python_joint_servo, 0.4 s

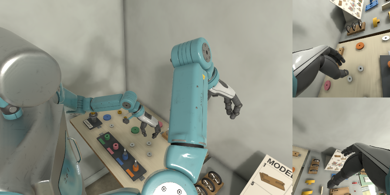R joints 102 6 -55 75 51 -108 53, 552 -30 1295, 0 0 -100, 100 0 0, 96, tips 15 -12 123, 21 106 124, 4 106 125. L joints 13 39 -13 116 37 -74 10, 455 275 921, -1 0 -100, -96 29 1, 26, tips 15 -27 125, 24 -67 125, 6 -68 125. Torso joints 371. Base. Camera 261 -415 1670, 19 79 -59, 98 -22 3
right.servo_j([1.780, 0.101, -0.961, 1.305, 0.895, -1.890, 0.929])
right.gripper.move(0.096)
right.move_thumb(0.015, -0.012, 0.123)
right.move_index(0.021, 0.106, 0.124)
right.move_middle(0.004, 0.106, 0.125)
left.servo_j([0.232, 0.681, -0.220, 2.023, 0.644, -1.291, 0.176])
left.gripper.move(0.026)
left.move_thumb(0.015, -0.027, 0.125)
left.move_index(0.024, -0.067, 0.125)
left.move_middle(0.006, -0.068, 0.125)
torso.move(0.371)
base.move(0.000, 0.000, 0.000)

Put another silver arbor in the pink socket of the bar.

left.servo_j([0.540, 0.582, -0.316, 1.568, 0.698, -1.193, -0.023])
